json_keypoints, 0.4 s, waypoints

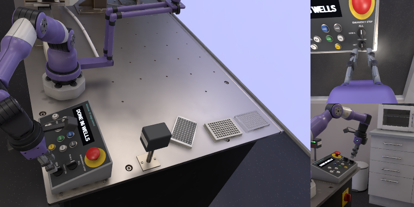R 379 -99 90, 0 29 -96, 100 1 0, 23. Camera 767 -106 662, -61 42 -67, 41 89 18
{"arm": {"points": [379.1, -133.9, 204.9, 357.4, -99.5, 89.9, 400.4, -99.2, 89.9]}}

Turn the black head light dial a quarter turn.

{"arm": {"points": [377.7, -124.9, 173.5, 356.0, -90.5, 58.5, 399.0, -90.3, 58.5]}}
